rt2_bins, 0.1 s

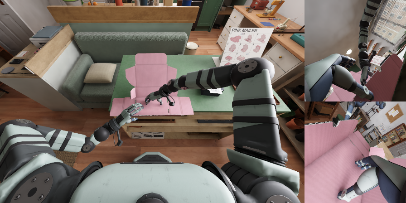R 476 -12 863, 1 2 -100, 7 100 2, 81, tips 13 -8 103, 18 88 104, 3 90 105, -11 90 102. L 360 73 949, 52 -72 -47, -27 38 -89, 81, tips 13 11 103, 17 -89 104, 3 -89 106, -10 -90 102. Base. Head 0 57. Camera 119 0 1441, 54 0 -84, 0 -100 0

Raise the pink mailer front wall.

0 128 128 128 128 128 128 35 128 128 128 128 128 128 128 128 128 128 128 128 128 128 128 128 128 128 1 128 128 128 128 128 128 128 128 128 128 128 128 128 128 128 128 128
